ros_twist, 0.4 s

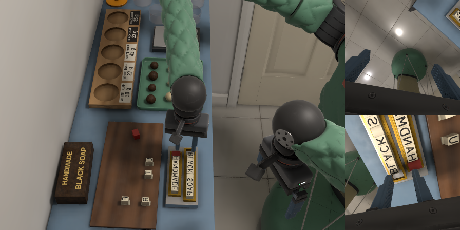R 669 -55 65, 0 0 -100, 87 -49 0, 34. L 594 242 250, 0 0 -100, 0 -100 0, 110. Camera 974 611 1038, -24 -61 -76, -93 36 1

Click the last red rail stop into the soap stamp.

right_twist: {linear: {x: 0.127, y: -0.146, z: 0.001}, angular: {x: 0.00, y: 0.00, z: -1.25}}
right_gripper: {position: 0.034}
left_twist: {linear: {x: 0.001, y: -0.001, z: 0.000}, angular: {x: 0.00, y: 0.00, z: 0.00}}
left_gripper: {position: 0.110}
